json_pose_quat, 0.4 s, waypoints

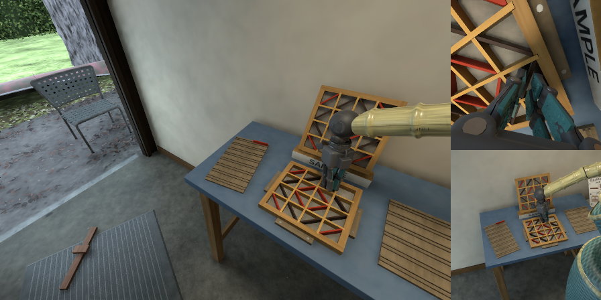R 692 -336 38, -19 -5 -98, 25 -97 0, 12. Base. Camera 172 -46 608, 76 13 -64, 14 -99 -4
{"arm": {"position": [0.692, -0.336, 0.038], "rotation": [0.011, 0.987, 0.128, -0.100], "gripper": 0.012}, "base": [0.000, 0.000, 0.000]}

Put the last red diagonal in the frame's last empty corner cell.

{"arm": {"position": [0.692, -0.335, 0.041], "gripper": 0.020}}
